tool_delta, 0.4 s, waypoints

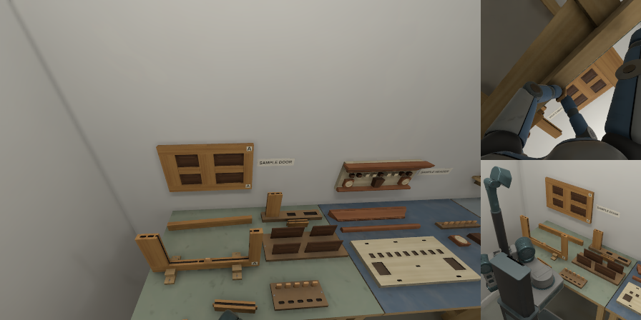R -194 782 153, -6 3 100, 0 -100 3, 6, tips 0 -12 158, 124 0 138, 0 13 158, -124 0 138. Base. Camera 785, 0 52 86, 100 0 0

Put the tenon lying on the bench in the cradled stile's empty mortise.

R500501501500500500494t500537467i493500506m500448443r507500506 B500500500
